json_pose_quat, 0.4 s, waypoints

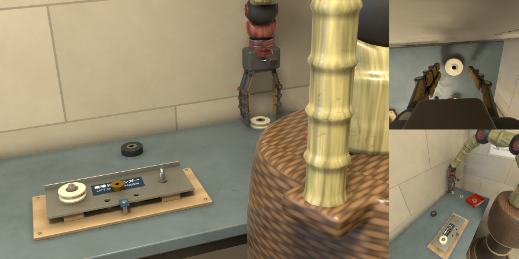R 577 -365 48, 0 0 -100, -41 -91 0, 78. Camera -308 605 557, 71 -58 -39, -65 -76 -5
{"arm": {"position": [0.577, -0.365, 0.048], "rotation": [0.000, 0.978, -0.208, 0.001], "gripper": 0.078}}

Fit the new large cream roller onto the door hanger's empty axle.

{"arm": {"position": [0.578, -0.365, 0.025], "rotation": [-0.001, 0.978, -0.209, 0.003], "gripper": 0.030}}
